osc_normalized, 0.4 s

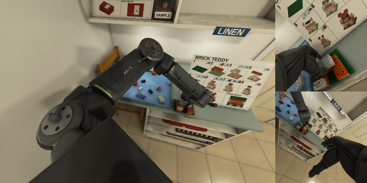R 351 -241 296, 0 0 -100, 92 39 0, 81, tips 13 -10 103, 18 89 104, 3 90 105, -11 90 102, -24 88 86. L 566 52 47, 1 -2 -100, -86 -51 0, 15, tips 11 -19 104, 13 -57 105, 5 -37 53, -8 -36 47, -18 -35 43. Base. Head 43 49. Camera 110 52 540, 48 45 -75, 68 -73 0

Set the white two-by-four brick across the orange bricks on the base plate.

[0.000, 0.000, 0.000, 0.000, 0.000, 0.000, -1.00, 0.000, 0.000, 0.000, 0.000, 0.000, 0.000, 0.000, 0.000, 0.000, 0.000, 0.000, 0.000, 0.000, 0.000, 0.000, 0.004, -0.003, 0.012, 0.000, 0.000, 0.000, 0.56, -0.030, 0.205, 0.076, -0.026, -0.195, 0.083, 0.000, 0.000, 0.000, 0.000, 0.000, 0.000, 0.000, 0.000, 0.000, 0.000, 0.000, 0.000, 0.000, 0.000]
